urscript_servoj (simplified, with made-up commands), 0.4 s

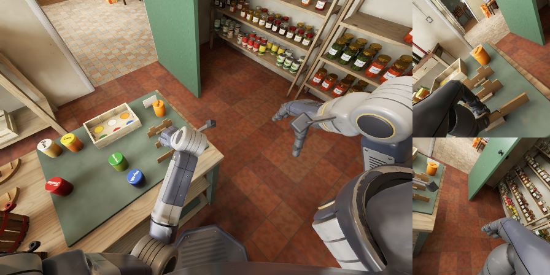R joints 76 55 -46 140 65 -116 32, 329 -274 1049, 0 0 -100, 100 0 0, 96, tips 15 -12 123, 21 106 124, 4 106 125, -13 107 122, -28 104 102. L joints -65 23 33 92 -49 -87 53, 476 34 847, 8 5 -100, -86 -50 -9, 0, tips 15 -38 124, 23 -51 126, 6 -52 124, -10 -40 61, -21 -39 55. Torso joints 579. Base. Camera 103 -15 1429, 55 -10 -83, -18 -98 0
right: servoj([1.3280, 0.9602, -0.7951, 2.4520, 1.1354, -2.0193, 0.5566])
right: rq_move(0)
right: set_thumb([0.015, -0.012, 0.123])
right: set_index([0.021, 0.106, 0.124])
right: set_middle([0.004, 0.106, 0.125])
right: set_ring([-0.013, 0.107, 0.122])
right: set_little([-0.028, 0.104, 0.102])
left: servoj([-1.1387, 0.4029, 0.5756, 1.6072, -0.8489, -1.5210, 0.9331])
left: rq_move(255)
left: set_thumb([0.015, -0.038, 0.124])
left: set_index([0.023, -0.051, 0.126])
left: set_middle([0.006, -0.052, 0.124])
left: set_ring([-0.010, -0.040, 0.061])
left: set_little([-0.021, -0.039, 0.055])
set_torso([0.579])
set_base([0.000, 0.000, 0.0000])

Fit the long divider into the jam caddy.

left: servoj([-1.1237, 0.4560, 0.5582, 1.6550, -0.8706, -1.5842, 0.8623])
left: set_thumb([0.017, -0.050, 0.120])
left: set_index([0.022, -0.048, 0.124])
left: set_middle([0.006, -0.050, 0.123])
left: set_ring([-0.010, -0.040, 0.058])
left: set_little([-0.021, -0.040, 0.052])
set_base([0.000, 0.000, -0.0003])
